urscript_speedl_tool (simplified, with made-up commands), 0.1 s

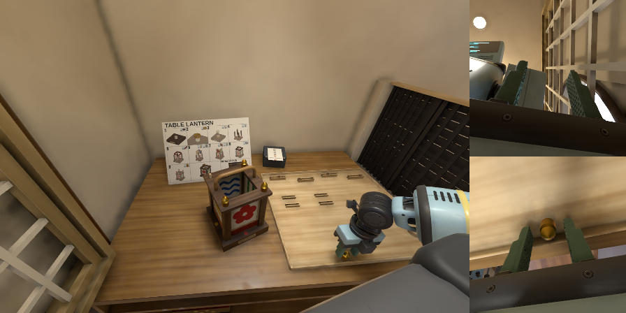R 360 572 286, 2 100 0, 100 -1 9, 41. L -283 405 -73, -19 -88 44, -96 7 -26, 52. Base. Camera 1455, 0 57 82, 100 0 0

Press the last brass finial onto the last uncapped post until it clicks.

right: speedl(in_tool([-0.003, 0.000, -0.003, 0.00, 0.00, 0.00]), a=5)
right: rq_move(160)
left: speedl(in_tool([0.000, 0.000, 0.000, 0.00, 0.00, 0.00]), a=5)
left: rq_move(135)
set_base([0.000, 0.000, 0.00])
